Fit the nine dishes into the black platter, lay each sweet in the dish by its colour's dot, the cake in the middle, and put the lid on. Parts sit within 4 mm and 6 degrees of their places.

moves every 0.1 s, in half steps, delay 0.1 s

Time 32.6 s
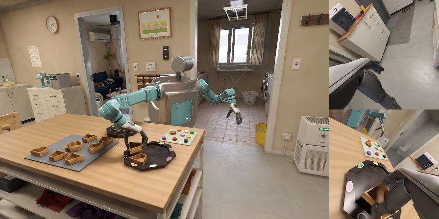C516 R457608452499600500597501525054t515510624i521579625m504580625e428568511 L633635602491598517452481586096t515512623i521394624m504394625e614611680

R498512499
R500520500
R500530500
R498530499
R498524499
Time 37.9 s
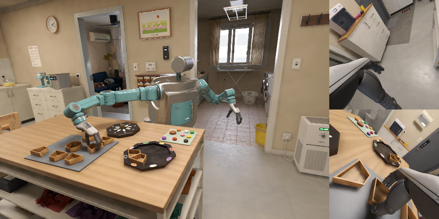C516 R395618473499600500589501455057t515508625i521580626m504581626e399567545 L633635602491598517452481586096t515512623i521394624m504394625e614611680

Rt500515499i500494499m500495499
Rt500515499i499493499
Ri499491499m500493499
Rt501514499
hold
R500496500
R500478500
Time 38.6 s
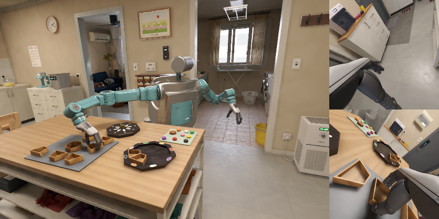C516 R395618473499600500589501455054t515510624i521580625m504579625e399567545 L633635602491598517452481586096t515512623i521394624m504394625e614611680

R503458500
R518440494500504500500
R539434483500512500500
R568452470500520500500
R590476459500528500500
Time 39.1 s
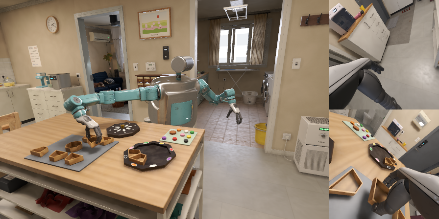C516 R399606471499600500588501452054t516510624i521580625m504579625e398566546 L633635602491598517452481586096t515512623i521394624m504394625e614611680

R602492454500530500500
R605498453498532499500
R607502453498532499500
R605502453498532499500
R605500453500532500500
